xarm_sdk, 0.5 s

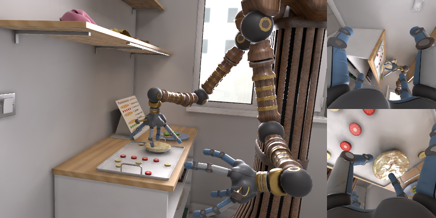R 551 -49 83, -1 -17 -98, -6 -98 18, 72, tips 0 -46 178, 146 0 157, 0 46 179, -146 0 158. L 239 561 142, 92 -31 -25, 39 62 67, 195, tips 0 110 179, 110 0 179, 0 -110 179, -110 0 179. Base. Camera 213 1417 512, 20 -97 -16, -98 -21 5
right.set_servo_cartesian([551.1, -48.7, 82.8, 169.9, 0.1, -3.2])
right.set_gripper_position(314)
right.move_thumb(0.0, -45.9, 178.5)
right.move_index(145.9, 0.1, 157.5)
right.move_middle(0.0, 46.0, 178.6)
right.move_ring(-146.0, 0.0, 157.6)
left.set_servo_cartesian([239.1, 561.5, 142.3, 110.5, 43.9, 86.1])
left.set_gripper_position(850)
left.move_thumb(0.0, 109.7, 178.9)
left.move_index(109.7, 0.0, 178.9)
left.move_middle(-0.4, -110.0, 178.8)
left.move_ring(-109.8, 0.0, 178.8)
base.move(0.0, 0.0, 0.0)

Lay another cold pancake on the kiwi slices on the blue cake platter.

right.set_servo_cartesian([551.5, -61.3, 60.4, 169.9, 0.1, -3.2])
right.move_thumb(0.0, -45.9, 178.4)
right.move_index(146.0, 0.1, 157.4)
right.move_middle(0.0, 45.9, 178.7)
right.move_ring(-145.5, 0.0, 158.3)
left.set_servo_cartesian([239.1, 561.4, 142.3, 110.4, 43.9, 86.0])
left.move_middle(0.0, -109.8, 178.8)
base.move(0.1, 0.0, 0.0)
